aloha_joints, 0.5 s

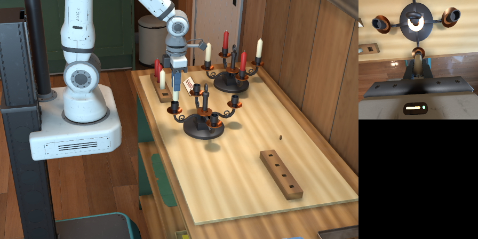R joints 9 -2 138 0 45 -10, 366 -48 200, 0 1 -100, 0 -100 -1, 20. Torso joints 489. Base. Camera -6 -1535 998, 22 83 -52, 97 -24 3
[0.161, -0.039, 2.401, 0.008, 0.778, -0.167, 0.18, 0.489, 0.000, 0.000, 0.000]

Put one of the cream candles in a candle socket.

[0.165, -0.043, 2.431, 0.012, 0.732, -0.175, 0.14, 0.489, 0.000, 0.000, 0.000]
